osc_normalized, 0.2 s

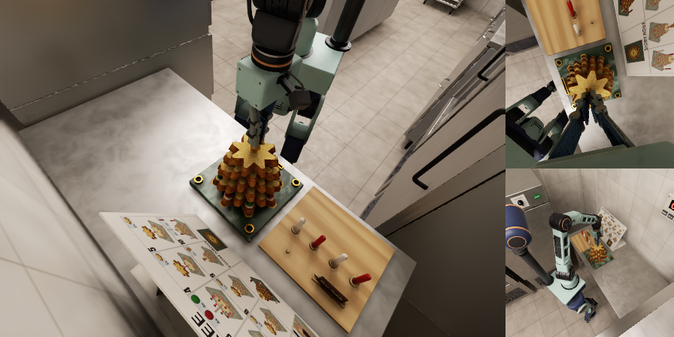R 444 60 220, 0 0 -100, 94 -34 0, 5. Base. Camera 781 153 608, -55 -14 -82, -40 91 11

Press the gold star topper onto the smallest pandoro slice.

[-0.003, -0.005, 0.013, 0.000, 0.000, 0.000, 0.67, 0.000, 0.000, 0.000]
